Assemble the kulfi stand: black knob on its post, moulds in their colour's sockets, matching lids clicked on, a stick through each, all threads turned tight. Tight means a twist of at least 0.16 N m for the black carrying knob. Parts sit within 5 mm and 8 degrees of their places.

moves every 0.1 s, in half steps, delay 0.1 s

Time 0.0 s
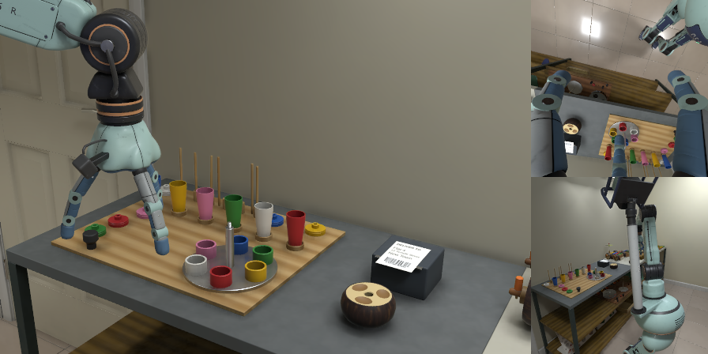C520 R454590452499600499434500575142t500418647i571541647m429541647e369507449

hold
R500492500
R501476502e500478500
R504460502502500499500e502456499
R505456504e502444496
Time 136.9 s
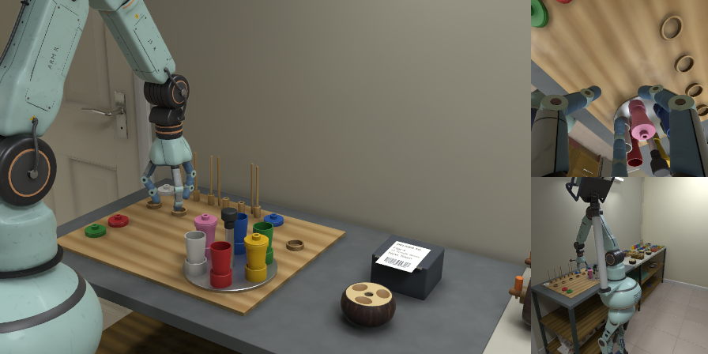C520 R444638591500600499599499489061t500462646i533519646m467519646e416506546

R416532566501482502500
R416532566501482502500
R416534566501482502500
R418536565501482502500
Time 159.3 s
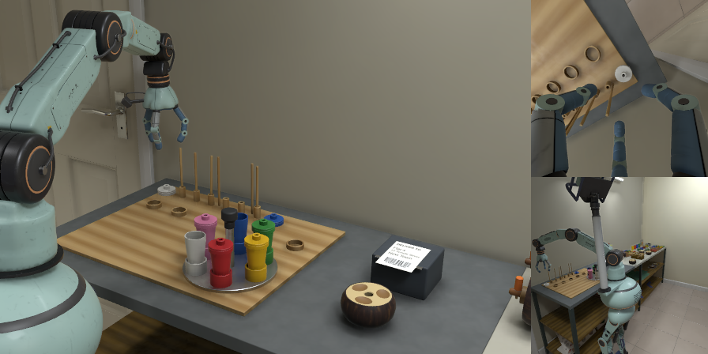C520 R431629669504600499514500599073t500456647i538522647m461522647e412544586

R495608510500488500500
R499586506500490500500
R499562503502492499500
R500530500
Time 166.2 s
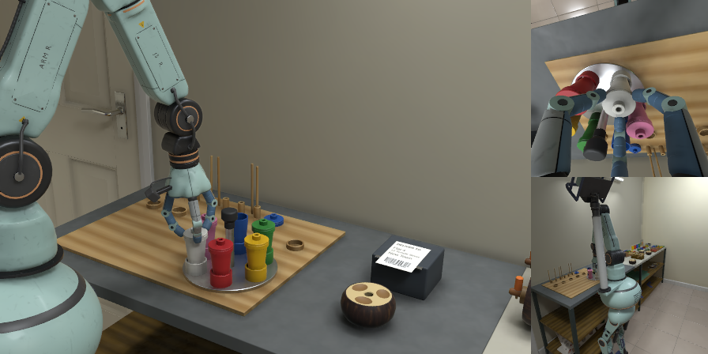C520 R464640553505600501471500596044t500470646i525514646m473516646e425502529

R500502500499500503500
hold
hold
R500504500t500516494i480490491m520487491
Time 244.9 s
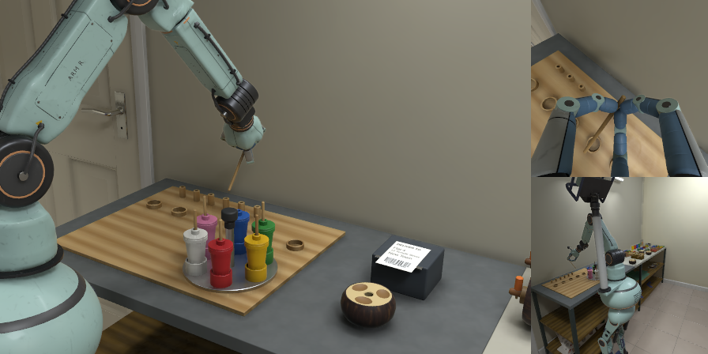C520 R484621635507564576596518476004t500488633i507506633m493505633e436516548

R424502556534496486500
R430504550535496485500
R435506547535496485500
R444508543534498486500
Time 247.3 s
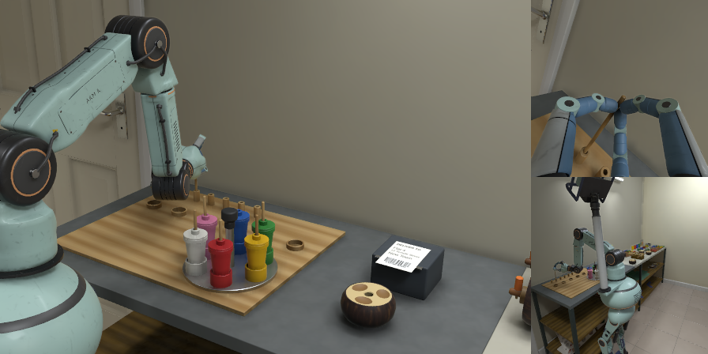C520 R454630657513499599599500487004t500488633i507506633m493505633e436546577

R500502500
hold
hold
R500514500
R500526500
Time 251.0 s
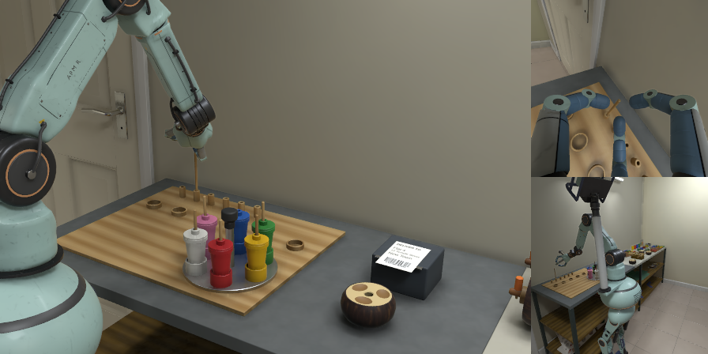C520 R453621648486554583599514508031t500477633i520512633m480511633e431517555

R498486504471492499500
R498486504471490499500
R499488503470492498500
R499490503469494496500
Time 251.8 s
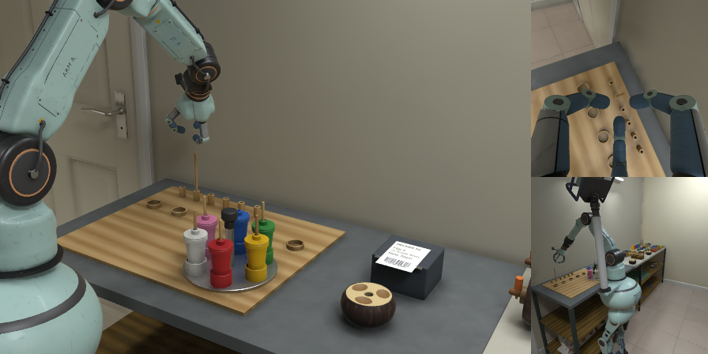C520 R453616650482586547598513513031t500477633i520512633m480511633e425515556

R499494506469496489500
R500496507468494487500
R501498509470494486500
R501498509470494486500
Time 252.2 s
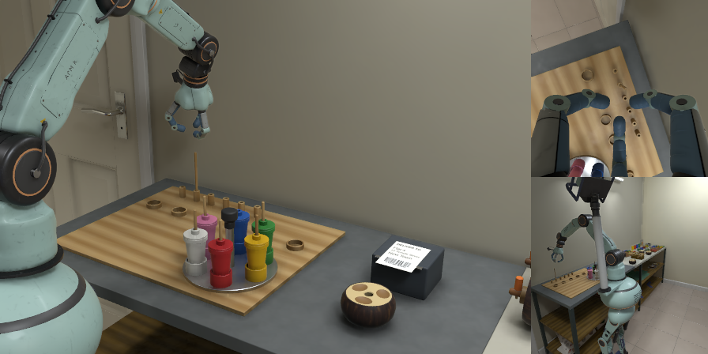C520 R453615650488595529599508514031t500477633i520512633m480511633e424518561

R498498508468494487500
R498500508468496487500
R499502510471496485500
R500500507482496490500
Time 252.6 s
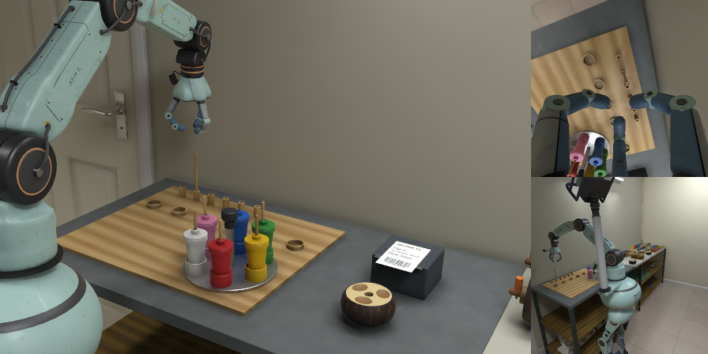C520 R453615652497600505599502517031t500477633i520512633m480511633e423526570

hold
hold
hold
hold
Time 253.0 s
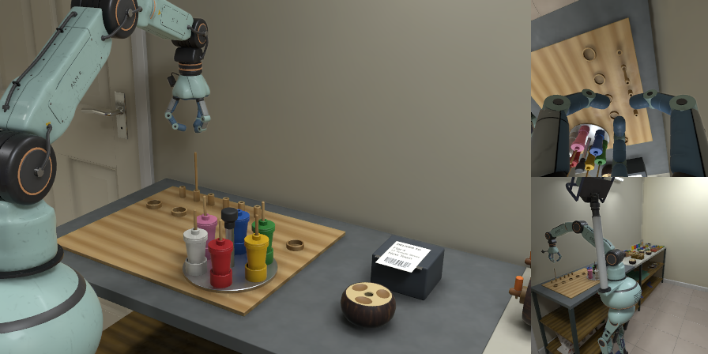C520 R454615652500600500598500518031t500477633i520512633m480511633e422530573

Rt500498502i502501502m498501502
Rt500486510i512507510m487507510
Rt500465516i531518516m469518516
Rt500456512i543525511m457525511
Rt500458502i537521502m463522502
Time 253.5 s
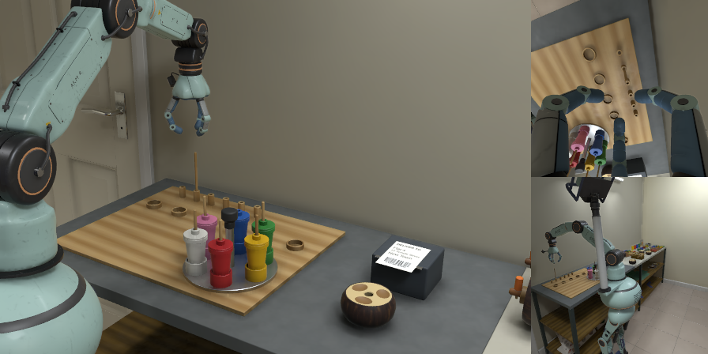C520 R454615652500600500598500518062t500460644i534520644m466519644e422530573

hold
Rm491505498
hold
Rt500499500
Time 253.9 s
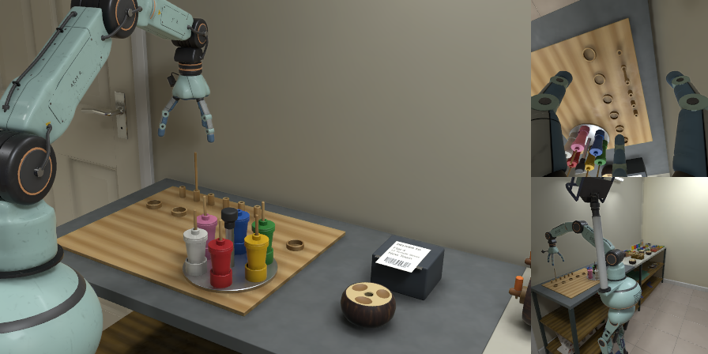C520 R454615652500600500598500518142t500418646i570540646m429541647e422530573

hold
R500508504500498500500t500513500i489494500m510494500
R501520516500494500500
R502534522500492500500t500511500i490494500m509495500
R503544519500492500500t500506500i490494500m509495500
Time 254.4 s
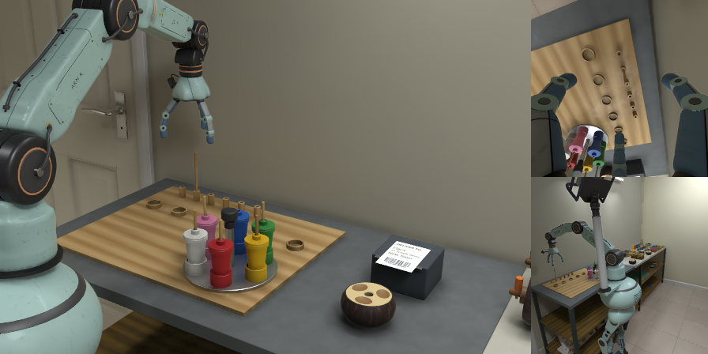C520 R454618654500600500598500521124t500430647i560535647m438535647e423534576

R503536512500494500500t500505500i490494500m509495500
R500518504t500505500i490494500m509495500
R500504500502498499500t500506500i490494500m509495500
Rt500507500i490494500m509495500
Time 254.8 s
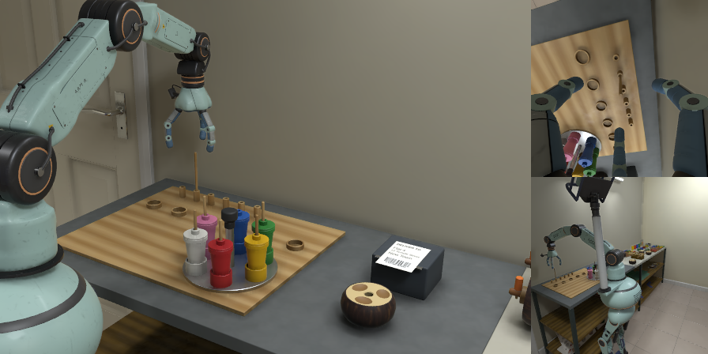C520 R454624656500600500597500524105t500436647i550529647m447530647e424537578

R500498500500500500500t500508500i490494500m509495500
Rt500509500i490494500m510494500
Rt500509500i490494500m510494500
Rt500508500i489494500m510494500
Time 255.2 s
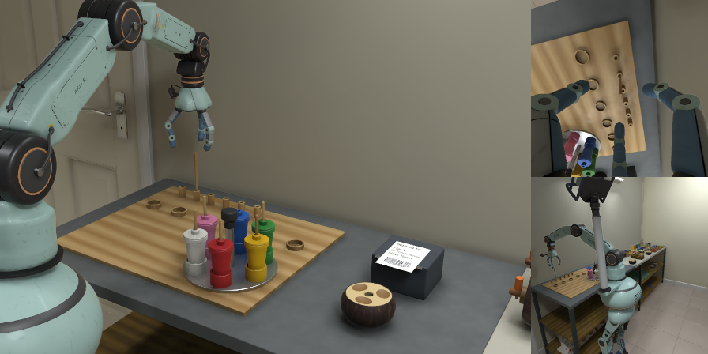C520 R454624656500600500597500525078t500448647i537521647m460523647e423537578

Rt500511500i489494500m511494500
Rt500512500i489494500m511494500
Rt500512500i489494500m511493500
Rt500513500i495497500m512493500
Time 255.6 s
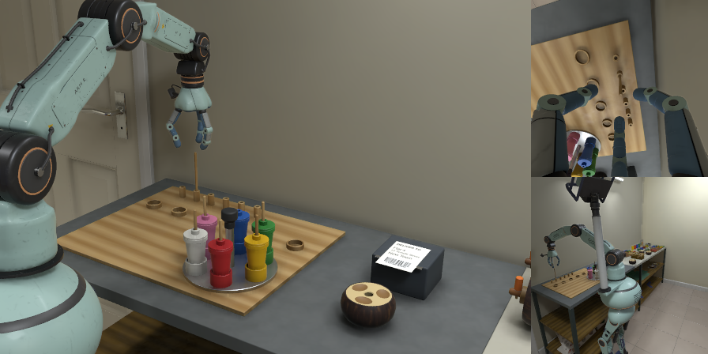C520 R454624656500600500597500525049t500461647i524514647m473516647e423537578

Rt500513500i495497500m506497500
Rt500513499m506497499
Rt500502499i495497498m505497498
Rt500504498i491495496m509494496
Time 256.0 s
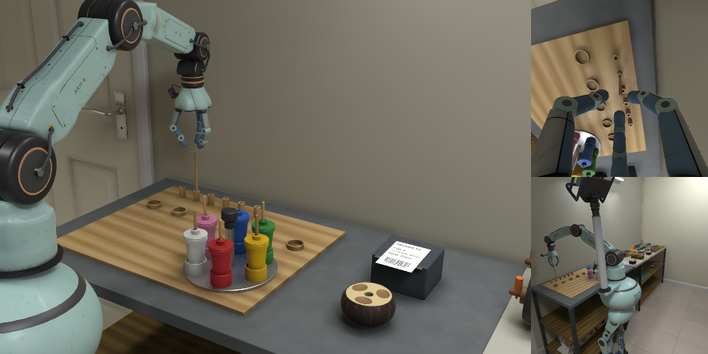C520 R454624656500600500597500525027t500477646i518510647m482511647e423537578

R500506500t500501500i498499499m502499499
R501522502t500505499i496498499m503498499
R502536503t500504499i498499499m502499499
R504538502t500502501i504502502m497502502
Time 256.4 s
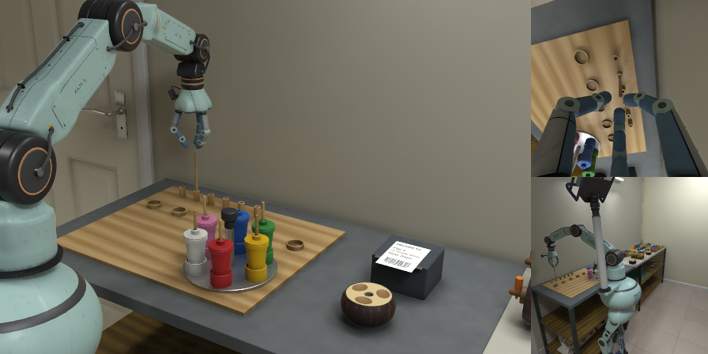C520 R454627657500600500597500525017t500480645i512507645m487507645e424539579

R503534501t500500501i500500501m500500501
R500528500t500502501i499499502m501500502
R498518501t500504501m503499501
R500508500i497498501m503498501
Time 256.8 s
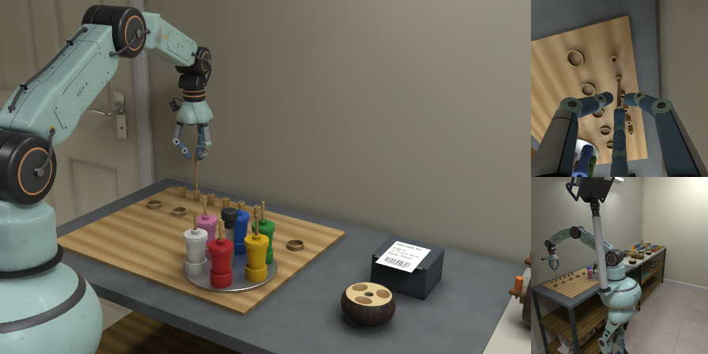C520 R454634657500600500597500525016t500482646i512507646m487508646e424541580

Rt500505500i496498500m504497500
R500500500t500506500i495497500m505497500
Rt500506500i495497500m505497500
Rt500505500i495497500m505497500
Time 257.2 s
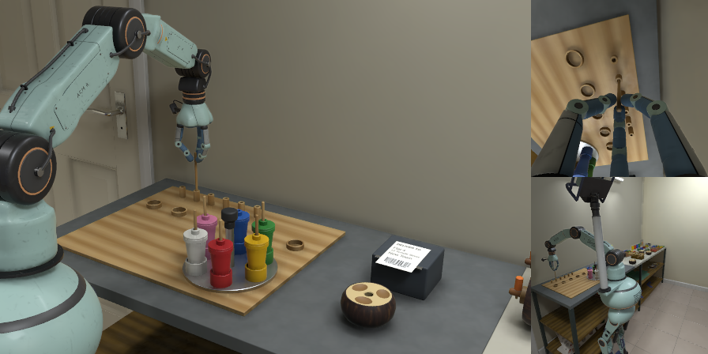C520 R454635657500600500597500525005t500488647i508505647m491505647e425541580

Rt500502499i496498498m504498498
R500496500t500505497i493496495m507496495
R500474500
R503448493i494497496m506497496
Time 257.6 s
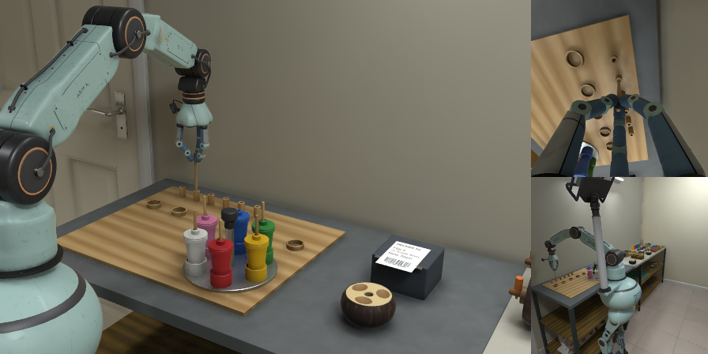C520 R454634657500600500597500525003t500489647i507504647m492504647e424541580

R512432471
R521432444
R532444420
R539460406500498500500
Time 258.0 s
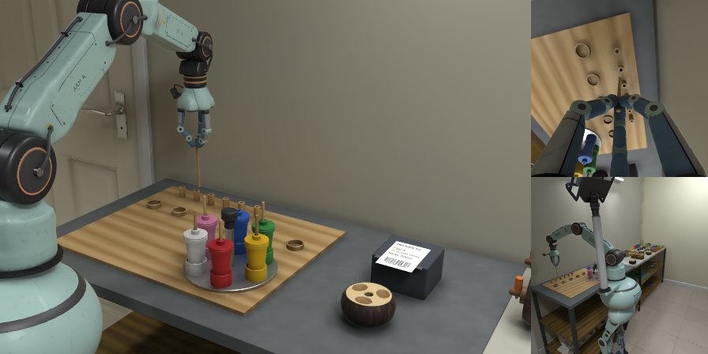C520 R457621651500600500597500525003t500490647i507504647m493505647e424531574

R541470400
R540474399
R540478399497498499500
R541480400
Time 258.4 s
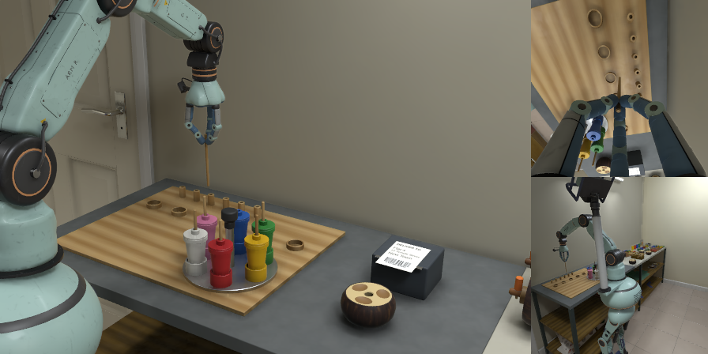C520 R466613626500600501597500526003t500490647i507504647m493505647e425514555

R542480399
R541480398
R542480399
R542480399497498499500
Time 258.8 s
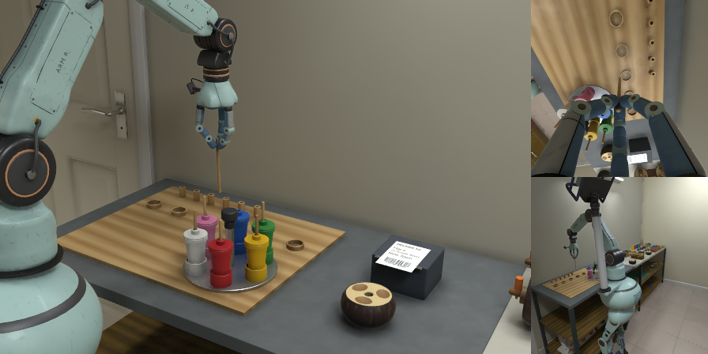C520 R475609604500600501596500527003t500490647i507504647m493505647e424506542

R542482399
R538486404
R530492424
R521498448
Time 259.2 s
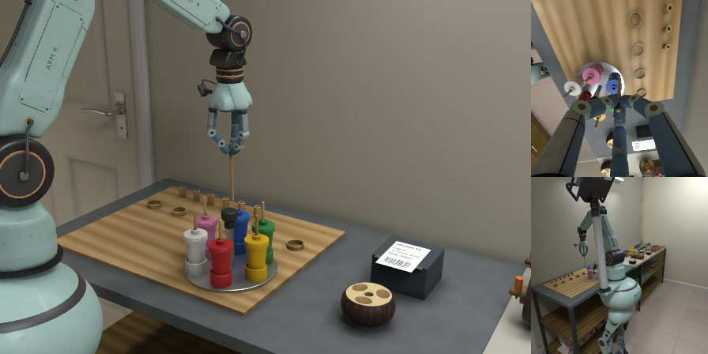C520 R483605585500600500596500528003t500490647i507504647m493505647e424503534

R511502476500498500500
R503502493
R500500500499500498500
hold
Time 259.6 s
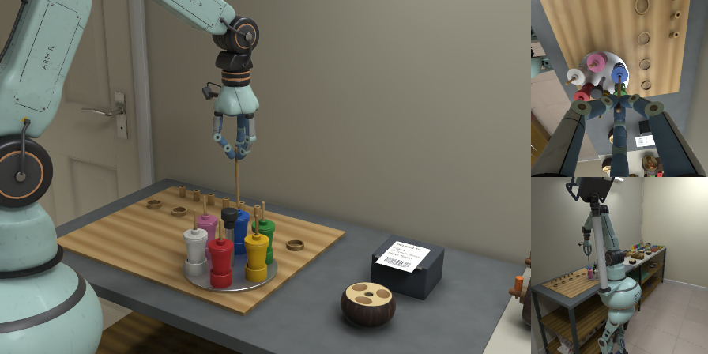C520 R486605578500600500596500529003t500490647i507504647m493505647e423502531

hold
R503506501498500504500
R506510501499500506500
R504512502500500504500
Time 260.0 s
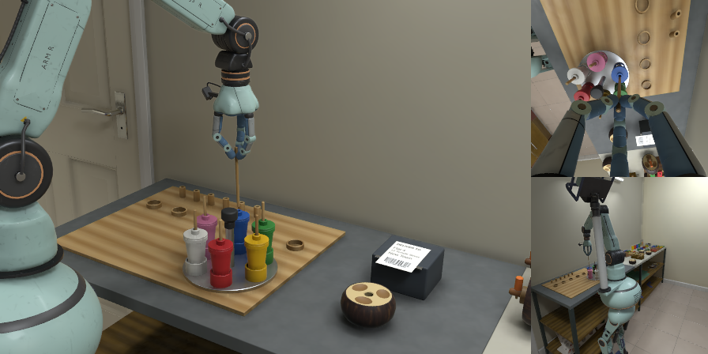C520 R486605578499600499596501528003t500490647i507504647m493505647e424502531

R501510502i495496497m505496497
R500510500
R500510500
hold
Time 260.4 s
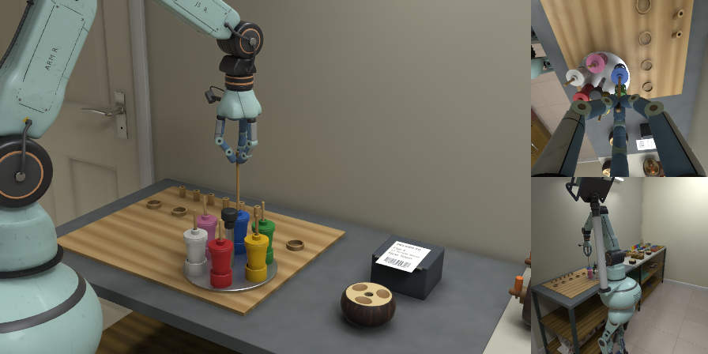C520 R486608578497600500596503528003t500489647i507504647m492504647e426503532

R500502500
hold
hold
R500516500
R500536500
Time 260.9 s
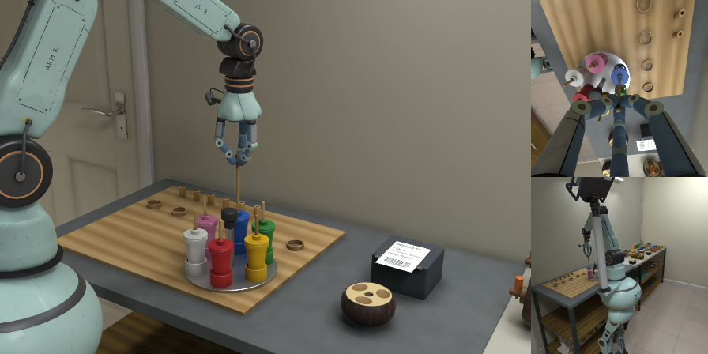C520 R486609578497600500596502528003t500489647i507504647m492504647e427504533

R500552500
R501560502
R501560502
R500556500
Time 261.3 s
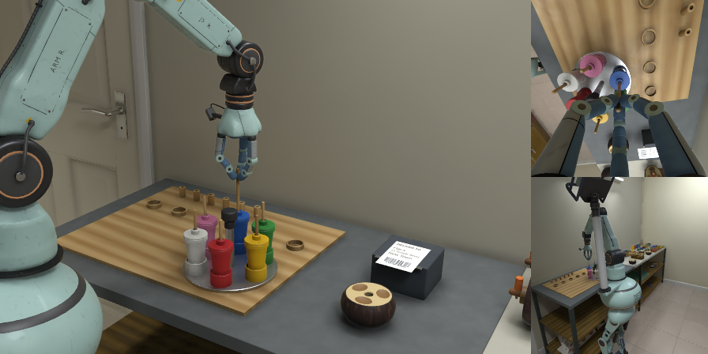C520 R486621578497600499596503528003t500489647i507504647m492504647e431507536

R500544500
R500534500
R500524500
R500516500t500504498i496498498m504497498
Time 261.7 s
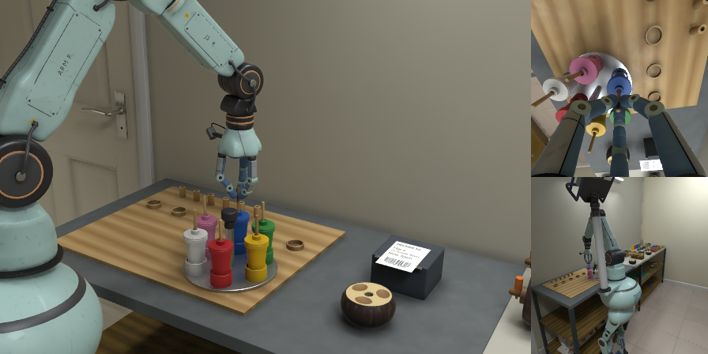C520 R486629578497600500596503528003t500489647i507504647m492504647e434509538

R500508500t500501499i499499499m501499499
Rt500499500i501500500m499501500
Rt500497500i503501500m497502500
Rt500495500i504502500m496502500
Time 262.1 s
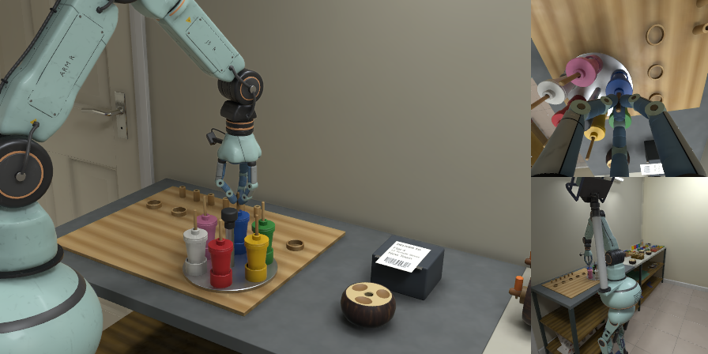C520 R486631578497600500596503528005t500488647i508505647m491505647e435510539

Rt500491500i509505500m492504500
Rt500495500i507504500
Rm496503500
hold
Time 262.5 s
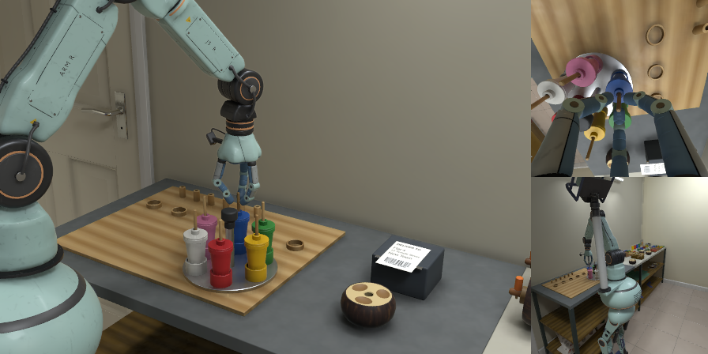C520 R486631578497600500596503528021t500481647i516509647m484509647e435510539

hold
hold
hold
R500478500
R500452500t500495500i504503500m495502500
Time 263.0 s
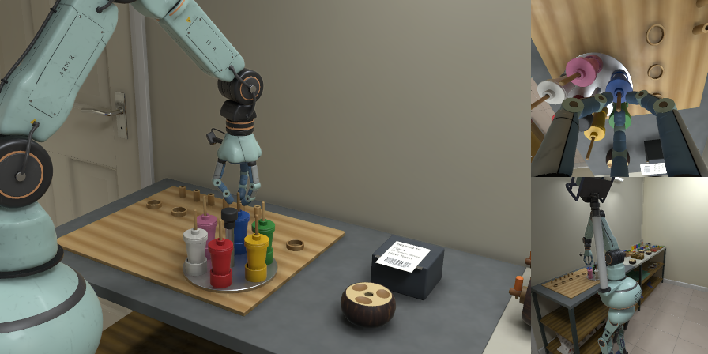C520 R486631578497600500596503528022t500481647i517509647m484510647e435510539

R499426498t500483500i515509500m485508500
R501410497t500472500i524514500m476514500
R512404490499500498500
R528410480t500488499
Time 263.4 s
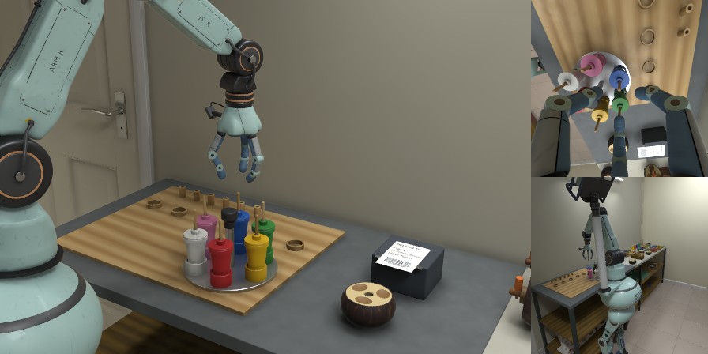C520 R487614578498600500596502528063t500459647i534519647m467519647e429505534

R549428469
R567450457500500500500
R579474449499500498500
R579490449
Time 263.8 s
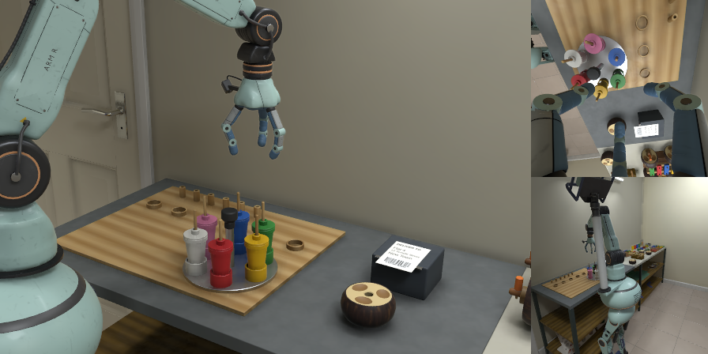C520 R501599568499600500596501528079t500452646i541524647m459524647e430504529

R564498459501500497500
R545500471
R524500485
hold
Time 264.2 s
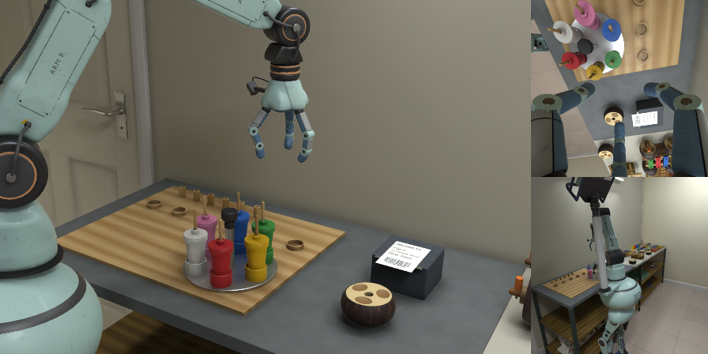C520 R511599561499600500596500528079t500452646i541524647m459524647e435506528

hold
hold
hold
hold
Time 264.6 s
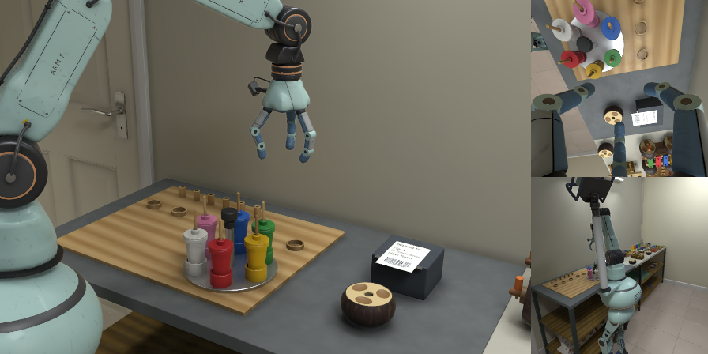C520 R511599561500600500596500528079t500452646i541524647m459524647e436506528

hold
hold
hold
hold
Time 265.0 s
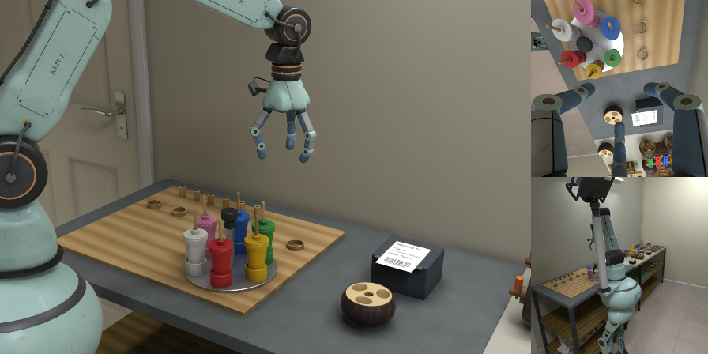C520 R511599561500600500596500528079t500452646i541524647m459524647e436506528

hold
hold
hold
hold
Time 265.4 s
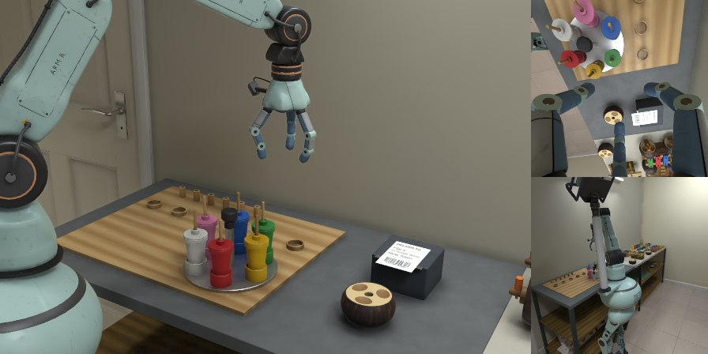C520 R511599561500600500596500528079t500452646i541524647m459524647e436506528

done
